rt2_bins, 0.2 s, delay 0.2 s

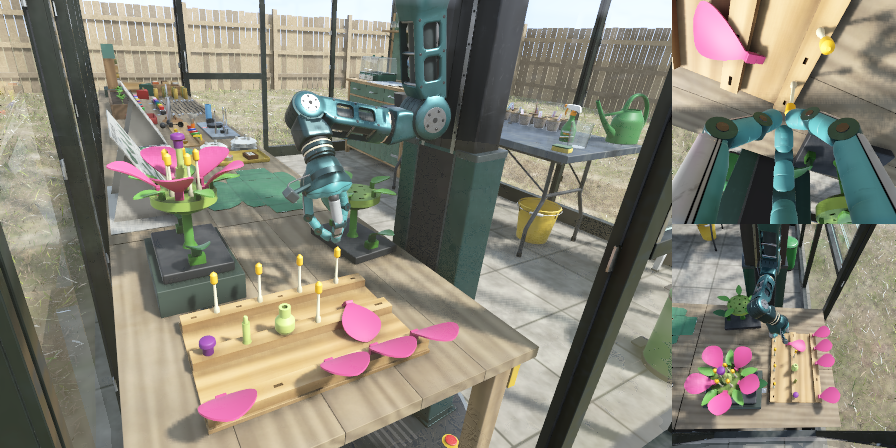R 245 37 152, -16 8 -98, -25 -97 -4, 5, tips 0 -11 152, 10 5 152, -9 5 152. Base. Camera 672 646 509, -53 -74 -41, -83 56 4

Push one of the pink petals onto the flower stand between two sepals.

0 132 148 121 125 125 157 246 128 128 128 128 128 128 128 128 128 128 128 128
